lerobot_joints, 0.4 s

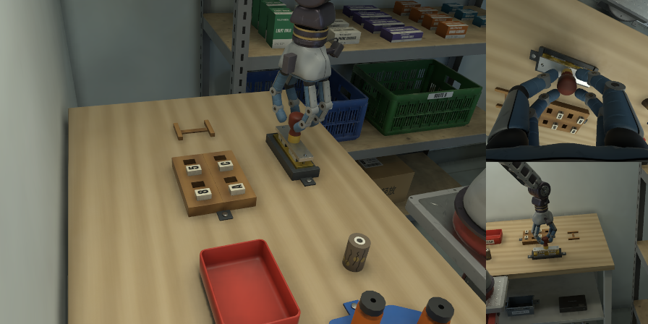R joints 50 13 129 0 38 -162, 560 -305 896, 0 0 -100, -37 93 0, 25, tips 19 -20 147, 18 21 147, -18 21 147, -18 -21 147. Torso joints 333. Base. Camera 913 366 1299, -29 -77 -57, -95 31 6
{"j1.pos": 50.3, "j2.pos": 12.5, "j3.pos": 129.3, "j4.pos": 0.0, "j5.pos": 38.0, "j6.pos": -162.1, "grip.pos": 20, "thumb_x.pos": 18.5, "thumb_y.pos": -20.3, "thumb_z.pos": 147.0, "index_x.pos": 18.4, "index_y.pos": 21.0, "index_z.pos": 146.9, "middle_x.pos": -18.4, "middle_y.pos": 20.6, "middle_z.pos": 146.7, "ring_x.pos": -18.4, "ring_y.pos": -20.5, "ring_z.pos": 146.6, "t1.pos": 332.6, "forward.pos": 0.0, "left.pos": 0.0, "turn_left.pos": 0.0}

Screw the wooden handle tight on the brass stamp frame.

{"j1.pos": 50.3, "j2.pos": 12.5, "j3.pos": 129.3, "j4.pos": 0.0, "j5.pos": 38.0, "j6.pos": -169.1, "grip.pos": 20, "thumb_x.pos": 18.5, "thumb_y.pos": -20.3, "thumb_z.pos": 147.0, "index_x.pos": 18.4, "index_y.pos": 21.1, "index_z.pos": 147.2, "middle_x.pos": -18.4, "middle_y.pos": 20.3, "middle_z.pos": 146.7, "ring_x.pos": -18.4, "ring_y.pos": -20.9, "ring_z.pos": 146.8, "t1.pos": 332.6, "forward.pos": 0.0, "left.pos": -0.1, "turn_left.pos": 0.0}
